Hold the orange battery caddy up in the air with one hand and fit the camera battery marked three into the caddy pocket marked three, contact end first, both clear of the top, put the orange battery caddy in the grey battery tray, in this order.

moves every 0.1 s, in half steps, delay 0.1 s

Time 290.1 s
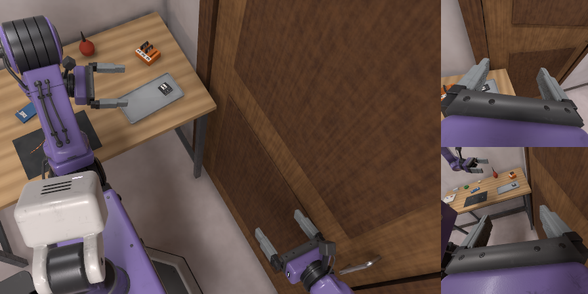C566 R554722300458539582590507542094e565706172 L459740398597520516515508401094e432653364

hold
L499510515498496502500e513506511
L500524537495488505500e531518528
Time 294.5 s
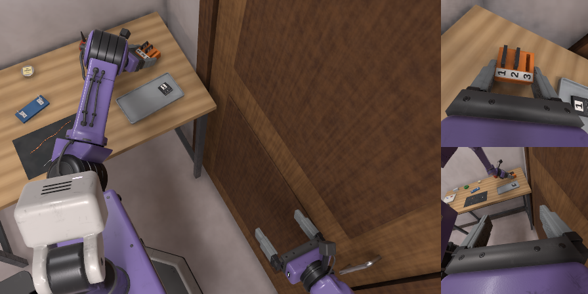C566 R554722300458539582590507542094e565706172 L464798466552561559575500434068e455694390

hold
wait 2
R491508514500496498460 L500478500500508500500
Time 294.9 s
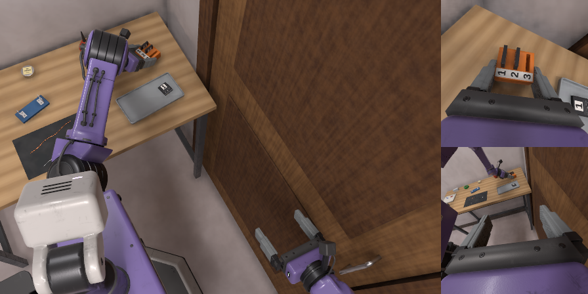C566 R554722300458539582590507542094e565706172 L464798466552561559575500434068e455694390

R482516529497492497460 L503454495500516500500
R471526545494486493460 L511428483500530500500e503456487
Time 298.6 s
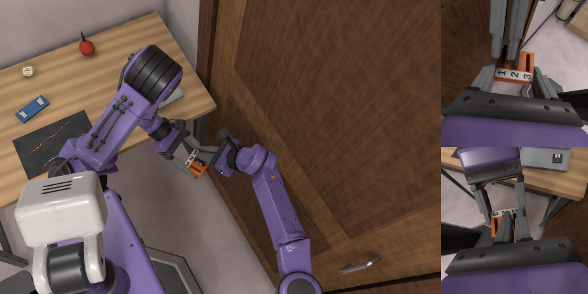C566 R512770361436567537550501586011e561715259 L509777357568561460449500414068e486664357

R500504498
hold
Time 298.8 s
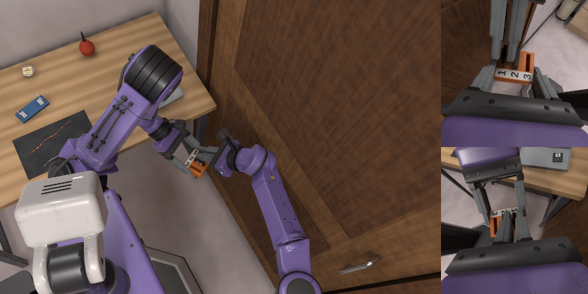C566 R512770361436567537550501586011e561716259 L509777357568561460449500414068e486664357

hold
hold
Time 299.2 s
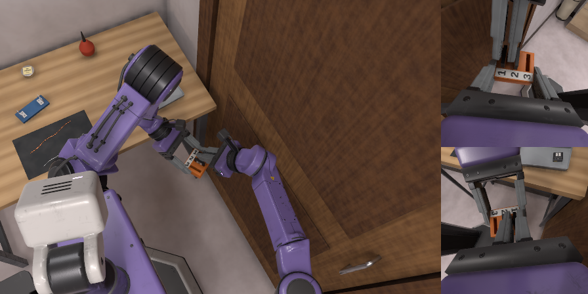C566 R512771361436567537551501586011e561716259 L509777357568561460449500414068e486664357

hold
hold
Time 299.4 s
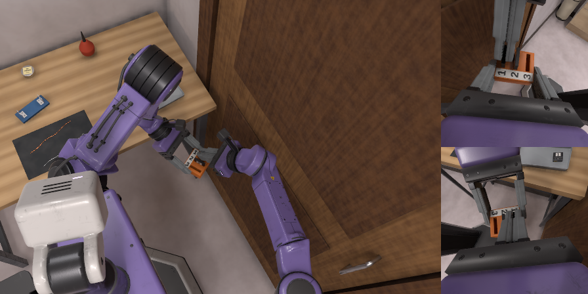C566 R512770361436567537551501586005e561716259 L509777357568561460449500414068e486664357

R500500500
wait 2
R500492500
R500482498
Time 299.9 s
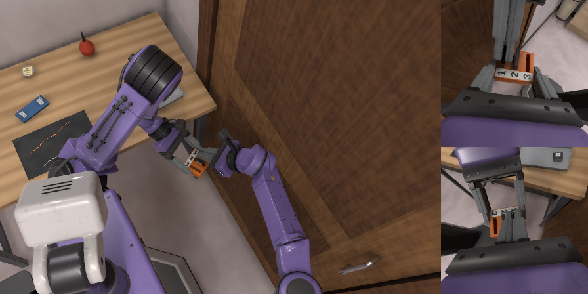C566 R512771361436567537551501586005e561716259 L509777357568561460449500414068e486664357

R500470500
R500466500
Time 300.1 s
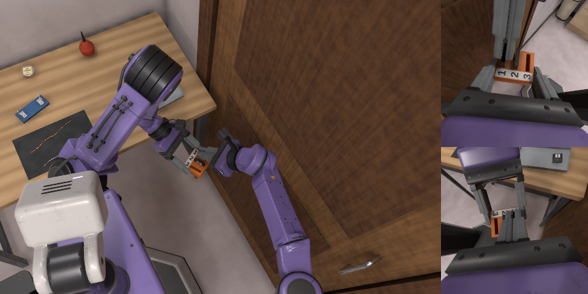C566 R512769361436567537551501586005e561715259 L509777357568561460449500414068e486664357

R500462500
R500462498
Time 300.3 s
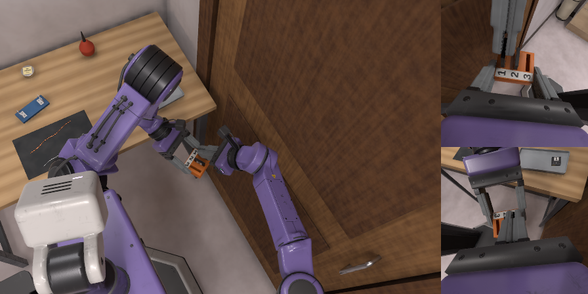C566 R512766361436567537551501586005e561714259 L509777357568561460449500414068e486664357

R497462495
R493464489
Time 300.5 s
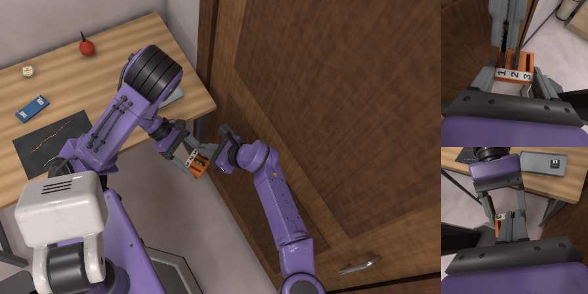C566 R512762361436567537551500586005e562712259 L509777357568561460449500414068e486664357

R487472478
R483480469
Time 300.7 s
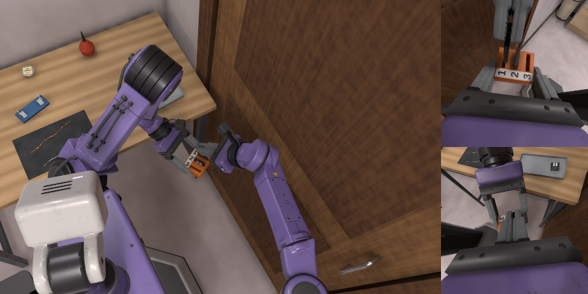C566 R512759360436567537551500586005e562710258 L509777357568561460449500414068e486664357

R477492460
R477502460e517482474
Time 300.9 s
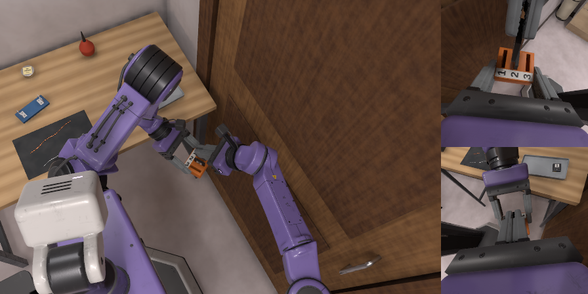C566 R510758357436567537551500586005e564709256 L509777357568561460449500414068e486664357

R480512468e512490481
R487518478e508500488
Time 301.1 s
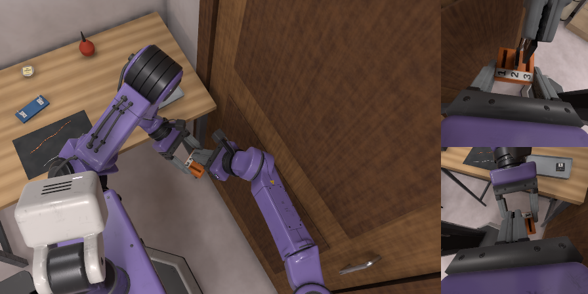C566 R508758353436567538551500586005e565708254 L509777357568561460449500414068e486664357

R493522487
R499520494
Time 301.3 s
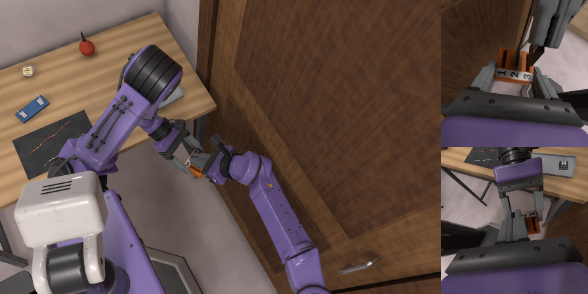C566 R507760352436567537551500586005e566707252 L509777357568561460449500414068e486664357

R500516498
R500510500
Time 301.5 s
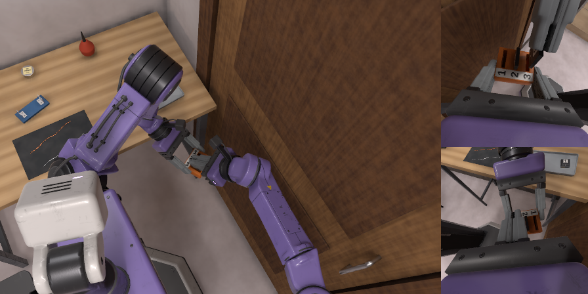C566 R507762351436567537551501586005e566708252 L509777357568561460449500414068e486664357

R500506500
hold
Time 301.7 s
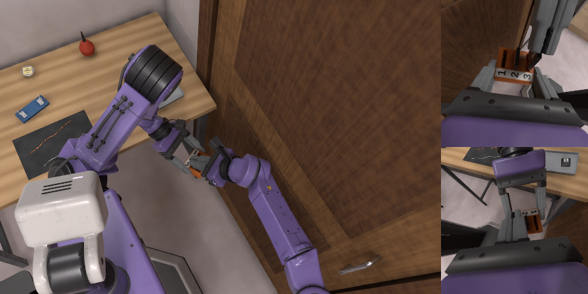C566 R507762351436567537551501586005e566709252 L509777357568561460449500414068e486664357

hold
hold
R500502500
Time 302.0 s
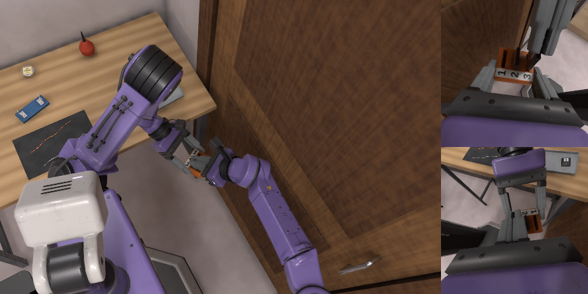C566 R507763351436567537551501586005e566709252 L509777357568561460449500414068e486664357

R500506500
R498510500
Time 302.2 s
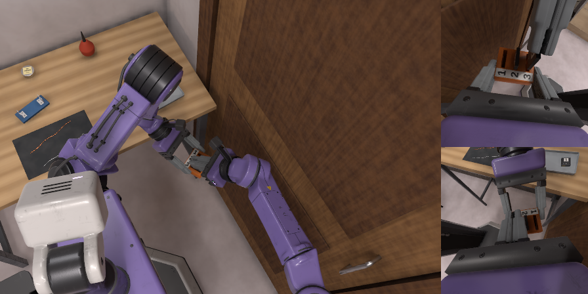C566 R507763351436567537551501586005e566709252 L509777357568561460449500414068e486664357

R500510500
R500512500
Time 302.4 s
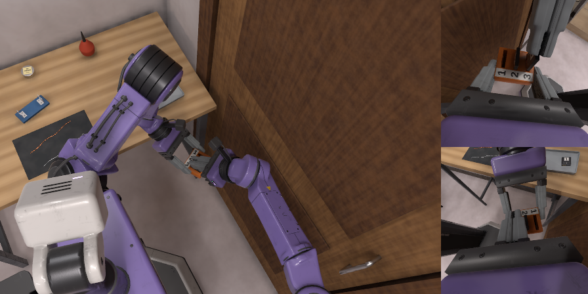C566 R507764351436567537550501586005e566710252 L509777357568561460449500414068e486664357

R500516500
R500520500
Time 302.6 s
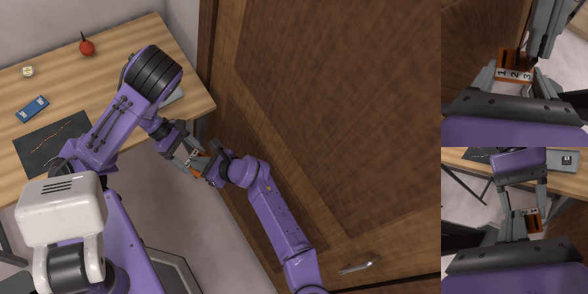C566 R507765351436567537550501586005e566710252 L509777357568561460449500414068e486664357

R500522500
R500522500
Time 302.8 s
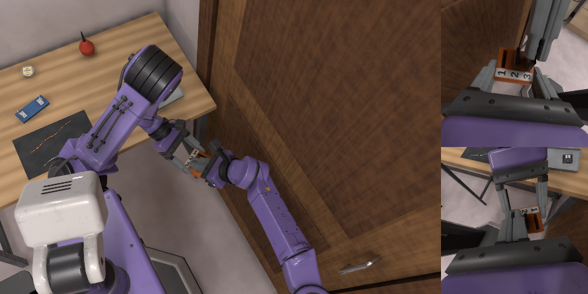C566 R507767351436567537550501586005e566711253 L509777357568561460449500414068e486664357

R500520498
R500516498
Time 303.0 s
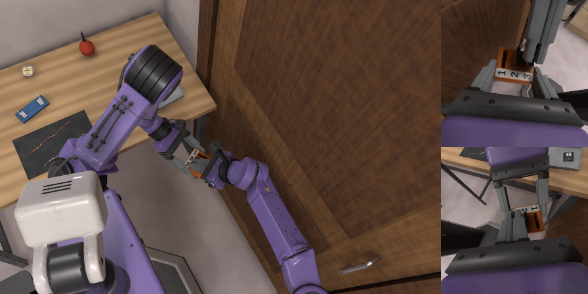C566 R507769352436567537551501586005e566712253 L509777357568561460449500414068e486664357

R500512500
hold
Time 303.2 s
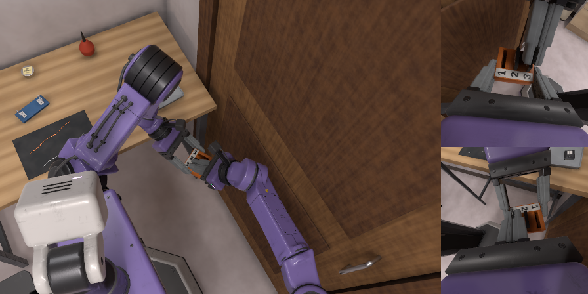C566 R507770351436567537551501586005e566713253 L509777357568561460449500414068e486664357

hold
hold
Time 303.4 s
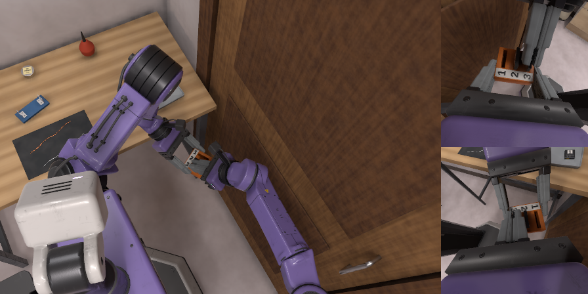C566 R507771352436567537551501586005e566714253 L509777357568561460449500414068e486664357

R500500498500500500510
R500500498500500500507
hold
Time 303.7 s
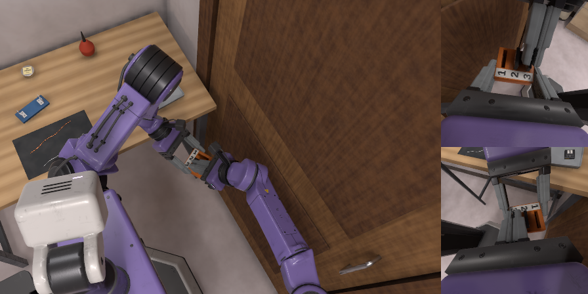C566 R507771351436567537551501586015e566714253 L509777357568561460449500414068e486664357

hold
hold
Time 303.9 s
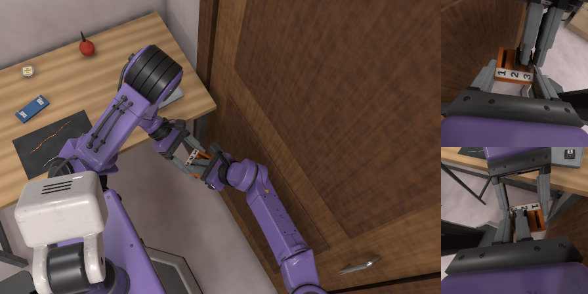C566 R507771351436567537551501586012e566714253 L509777357568561460449500414068e486664357

R500500500
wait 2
R498490500
R500478500
R500464500
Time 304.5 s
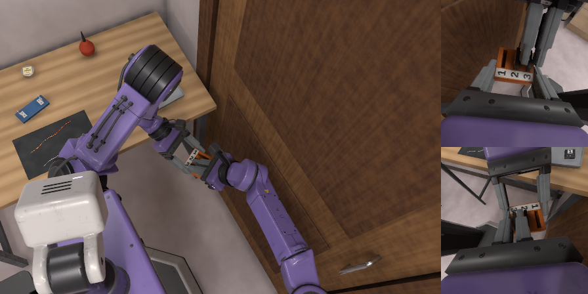C566 R507771351436567537551501586012e566714253 L509777357568561460449500414068e486664357

R505456497 L498498502500498500500
R520448487 L489500517500492500500
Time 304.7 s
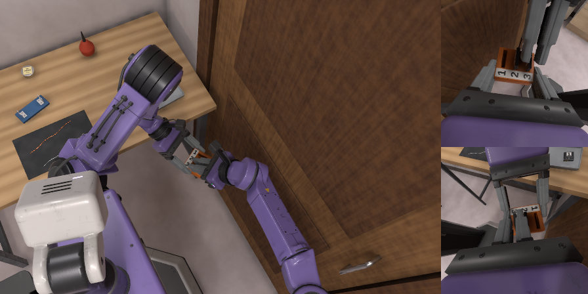C566 R507768351436567537551501586012e566712253 L509777357568561460449500414068e486664357

R538442477 L479500533500482500500
R549444473 L465500555500470500500
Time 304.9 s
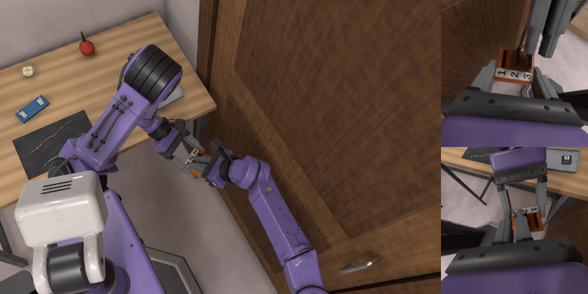C566 R508763351436567537551501586012e567710251 L508777358569561461450500413068e485664357

R547454471 L455502572500462500500e466504538
R538464477 L449502581500460500500e464506539
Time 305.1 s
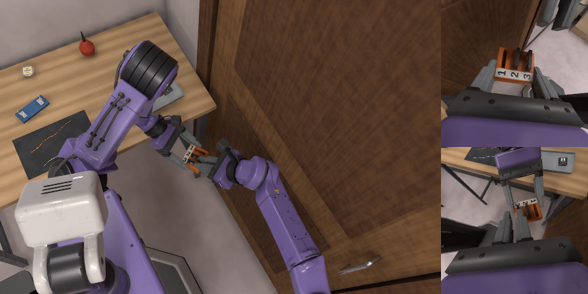C566 R512758348436567537551500586012e569708248 L506777362572561466457500410068e483664360

R527474484 L447504584500458500500e462508539
R516484490 L447504584500458500500e457506536
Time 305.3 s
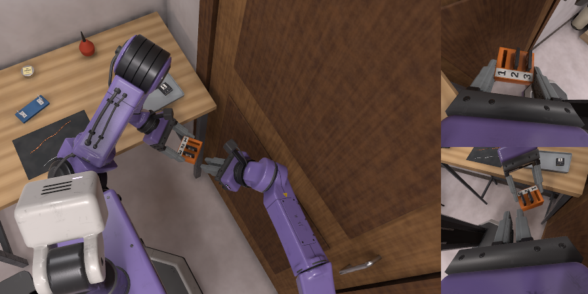C566 R516755346436567538551500586012e570706245 L501777369575561475469500405068e479664364

L445506584502456500500e457508536
L445508584502456500500e456510534
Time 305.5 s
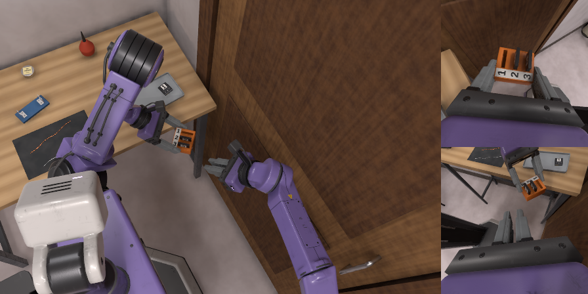C566 R518753345436567537551500586012e571705243 L496778376578561485481500402068e476665367

R500500500 L445510584500456500500e458510532
L445512584500456500500e458512530
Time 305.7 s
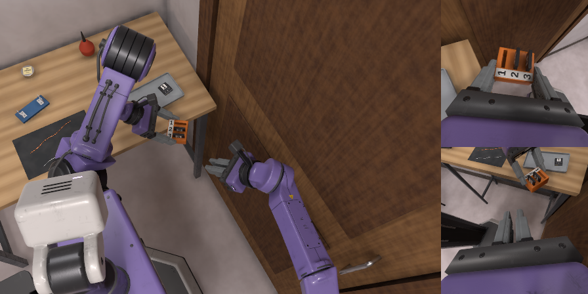C566 R518753345436567537551500586012e571705243 L492778384579561496495500400068e472666371

L443514585500458502500e460514530
L441518585500458502500e460516530
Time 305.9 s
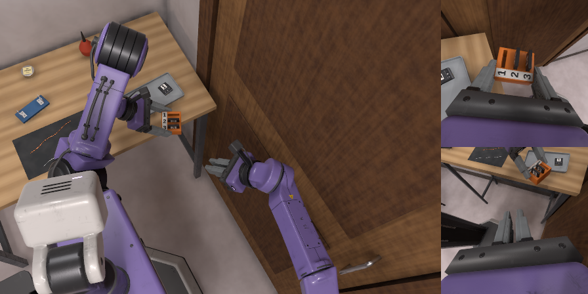C566 R518753345436567537551501586012e571705243 L487779391579561506508500400068e468667373

L441520585500456502500e459518528
L441522583500456500500e461522527
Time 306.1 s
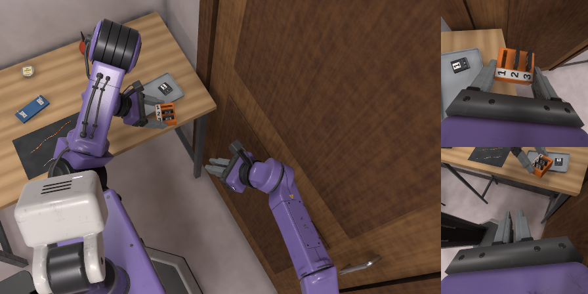C566 R518753345436567537551501586012e571705243 L482781399577561516520500402068e464668376

L442520581502458500500e464522524
L447520575502462500500e470520521
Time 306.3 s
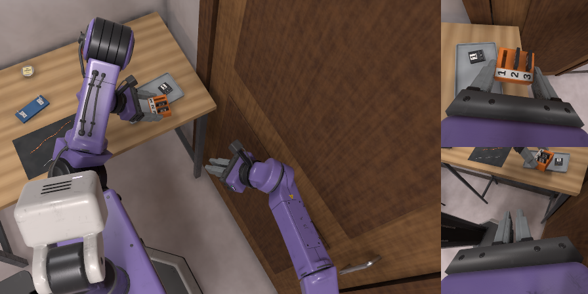C566 R518753345436567537551501586012e571705243 L476783406575561526533500406068e461670378

L453516564502466500500
L462514550500472502500
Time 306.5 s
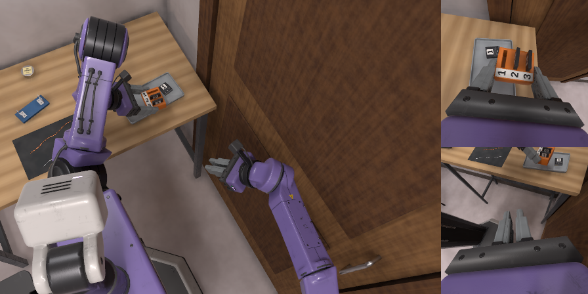C566 R518753345436567537551501586012e571705243 L472785413571561535544500410068e458672381

L473508537500480502500
L484504522500488500500
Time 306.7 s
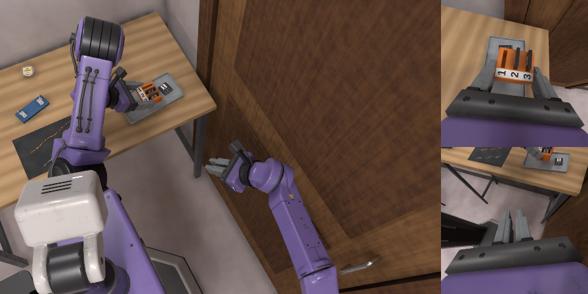C566 R518753345436567537551501586012e571705243 L468786418567561542553500415068e456674382

hold
hold
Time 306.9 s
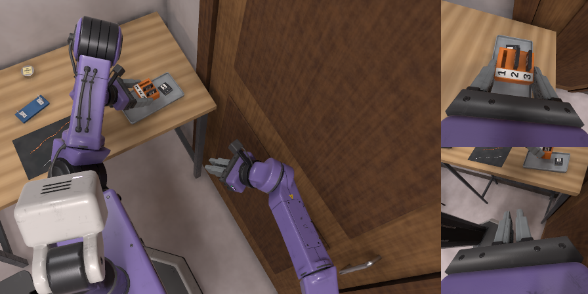C566 R518753345436567537551501586012e571705243 L466787421565561545556501417068e455674382

hold
hold
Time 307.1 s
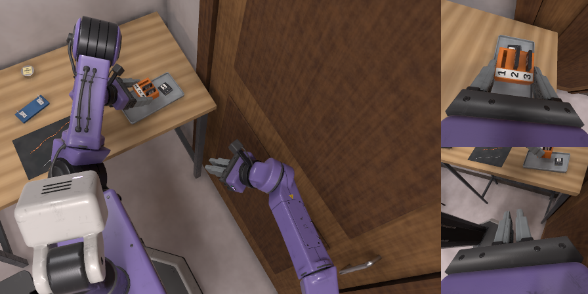C566 R518753345436567537551501586012e571705243 L466787421565561545557500418068e454674382

hold
hold
L502498498
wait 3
